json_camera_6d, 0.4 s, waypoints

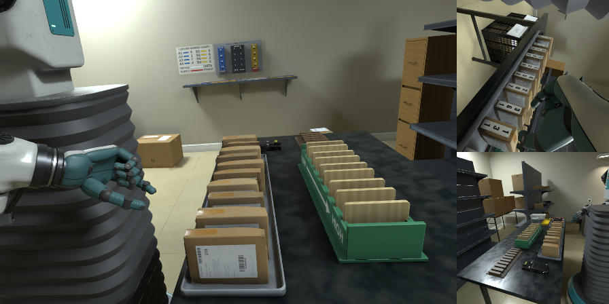R -150 78 510, 89 45 8, 7 -31 95, 26, tips 15 19 124, 15 75 125, 6 43 74, -10 40 66, -21 39 60. Base. Camera 1093, -9 -95 -31
{"arm": {"position": [-0.150, 0.078, 0.510], "rotation": [-0.452, 0.836, 0.311, 0.073, -0.312, 0.947], "gripper": 0.026, "thumb": [0.015, 0.019, 0.124], "index": [0.015, 0.075, 0.125], "middle": [0.006, 0.043, 0.074], "ring": [-0.010, 0.040, 0.066], "little": [-0.021, 0.039, 0.060]}, "base": [0.000, 0.000, 0.000]}

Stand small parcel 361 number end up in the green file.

{"arm": {"position": [-0.097, 0.089, 0.557], "rotation": [-0.457, 0.833, 0.312, 0.075, -0.313, 0.947], "gripper": 0.019, "thumb": [0.015, 0.026, 0.123], "index": [0.016, 0.068, 0.124], "middle": [0.006, 0.043, 0.073], "ring": [-0.010, 0.041, 0.066], "little": [-0.021, 0.039, 0.058]}, "base": [0.000, 0.000, 0.000]}
